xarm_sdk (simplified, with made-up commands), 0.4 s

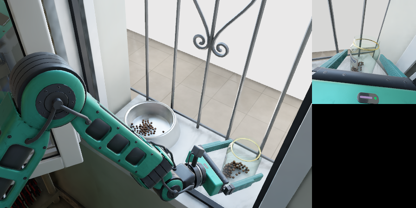R 979 -379 91, 87 -43 -24, -44 -90 0, 128. Camera 385 -485 840, 58 42 -69, 59 -80 1
arm.set_servo_cartesian([978.6, -378.7, 91.0, 179.7, -75.9, -25.8])
arm.set_gripper_position(850)

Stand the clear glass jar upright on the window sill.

arm.set_servo_cartesian([946.7, -363.6, 103.9, 180.5, -74.9, -26.6])
